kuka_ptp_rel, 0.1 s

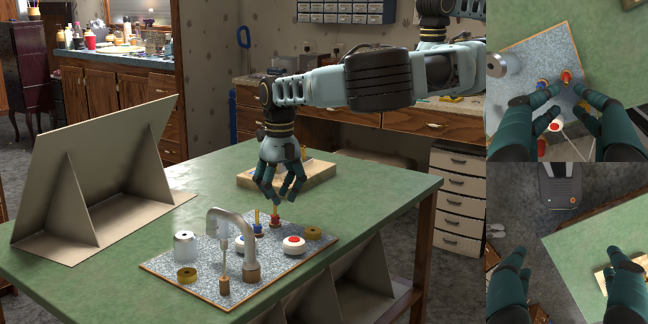R joints 101 7 -82 101 103 -97 5, 343 61 1085, 0 0 -100, 0 100 0, 112, tips 19 -66 131, 19 66 131, -19 66 131, -19 -66 131. L joints 80 112 -92 117 -92 78 -84, 293 504 930, 0 0 -100, 2 -100 0, 18, tips 19 17 132, 19 -17 131, -19 -18 131, -19 17 132. Torso joints 717. Base. Camera -618 1008 1356, 86 -40 -32, -43 -90 -3

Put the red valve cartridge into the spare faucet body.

R: PTP_REL {A1 0.01, A2 0.01, A3 0.01, A4 0.05, A5 0.01, A6 0.00, A7 0.05}
L: PTP_REL {A1 -0.02, A2 0.06, A3 0.02, A4 0.05, A5 0.00, A6 -0.01, A7 -0.01}
L: GRIP(18.5)
